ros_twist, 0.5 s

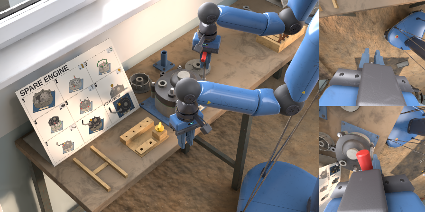R 452 -32 199, 0 0 -100, -100 -2 0, 10. L 441 355 187, 0 0 -100, -74 -67 0, 19. Base. Camera 245 1430 1402, 18 -70 -70, -97 -25 0

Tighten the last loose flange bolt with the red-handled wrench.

right_twist: {linear: {x: 0.000, y: -0.001, z: -0.002}, angular: {x: 0.00, y: 0.00, z: 0.00}}
right_gripper: {position: 0.000}
left_twist: {linear: {x: 0.000, y: 0.000, z: 0.000}, angular: {x: 0.00, y: 0.00, z: 0.00}}
left_gripper: {position: 0.019}
cmd_vel: {linear: {x: 0.000, y: 0.000}, angular: {z: 0.000}}
